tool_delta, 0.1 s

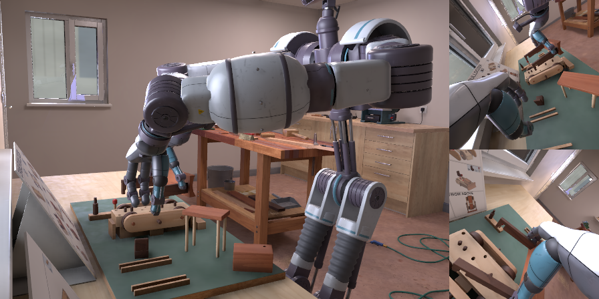R -168 287 1194, 11 99 7, -64 1 77, 119, tips 21 -24 146, 30 139 148, 6 138 150. L -161 252 842, -1 100 1, 61 1 -79, 50, tips 21 -23 153, 34 -93 155, 9 -93 154. Base. Camera 437, 0 15 99, 100 -3 0

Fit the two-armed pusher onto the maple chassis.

R486453508503499519500t499524506i499479506m500489502 L500499499500500500500t500499500i500500500m500500500 B500500500
